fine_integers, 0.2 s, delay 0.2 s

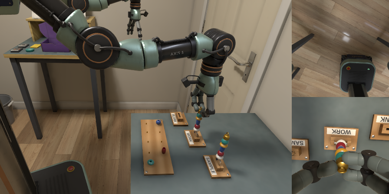R 577 -463 125, 0 0 -100, 30 95 0, 5, tips 0 -12 129, 12 10 130, -12 10 131. L 657 237 208, 0 0 -100, 0 -100 0, 126, tips 0 75 145, 12 -74 147, -12 -74 147. Base. Camera 154 -836 502, 42 74 -52, 88 -46 4
57708,-46252,12462,-4820,-31016,-33,496,0,-1209,12901,1151,1020,13044,-1151,976,13051,65694,23716,20762,-31397,8,33,12610,0,7515,14544,1152,-7408,14653,-1151,-7408,14653,0,0,0

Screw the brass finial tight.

57534,-46170,12409,-18221,-25549,-48,0,0,-514,12389,1151,337,12693,-1151,308,12723,65717,23696,20752,-31389,8,40,12610,0,7516,14543,1151,-7410,14652,-1152,-7410,14652,1,-4,-2
